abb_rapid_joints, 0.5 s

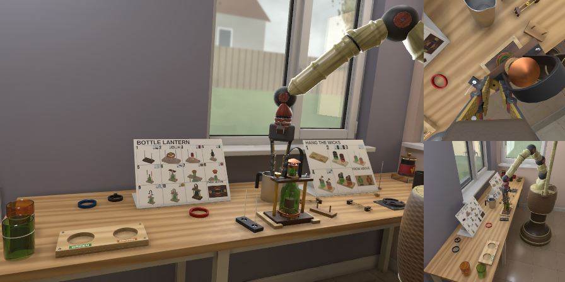R joints -51 26 14 93 0 47 86, 413 478 206, 0 0 -100, -57 -82 0, 23. Torso joints 201. Base. Camera -541 1095 486, 93 -33 -16, -33 -94 6
MoveAbsJ [-51.3,26.3,13.7,92.8,0.1,46.9,86.2], vmax, fine, tool0;
g_MoveTo 23.1;
Set_torso [201.1];
Set_base [0.0,0.0,0.0];

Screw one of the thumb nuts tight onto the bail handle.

MoveAbsJ [-51.4,26.0,14.4,92.4,0.1,46.8,138.7], vmax, fine, tool0;
g_MoveTo 17.9;
Set_base [0.0,0.1,0.0];
